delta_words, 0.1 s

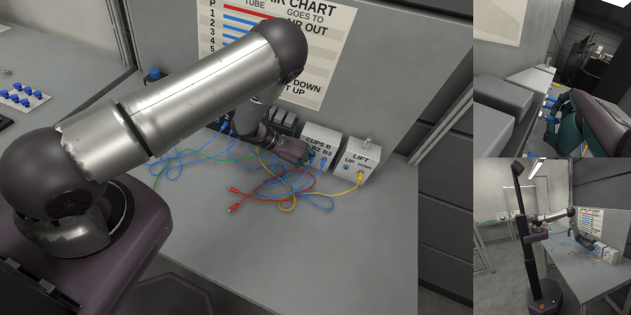R 255 652 566, 48 86 16, 82 -37 -44, 2, tips 18 34 106, 20 55 108, 6 45 62, -10 43 56, -22 42 51. Base. Camera 1584, 5 76 65, 100 -7 0

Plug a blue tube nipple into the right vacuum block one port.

R right 3 down 1 away 12 tipaway 0 close 2t501507495i501489493r499500500l500500500 B500500500
